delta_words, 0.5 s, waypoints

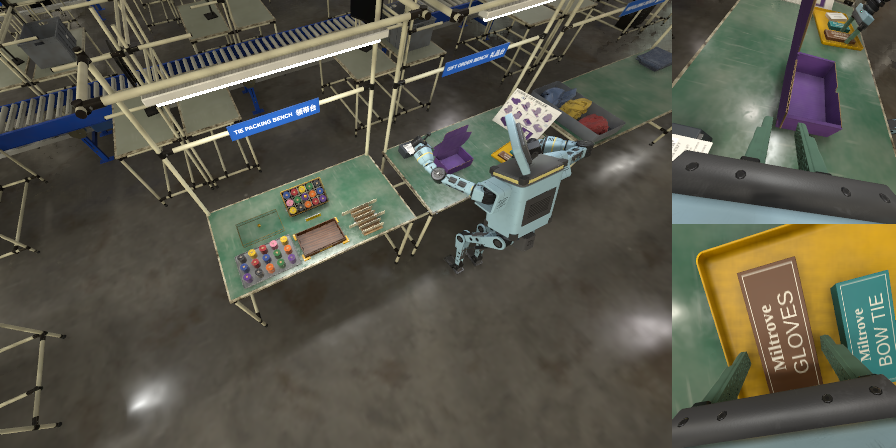R 1405 1721 1645, -15 96 22, 82 0 57, 91. L 686 1541 1605, 70 63 33, 43 -2 -90, 30. Base. Camera 2548, -3 85 52, 100 4 0

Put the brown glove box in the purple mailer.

R down 2 tipaway 0 close 2 L right 0 B500500500
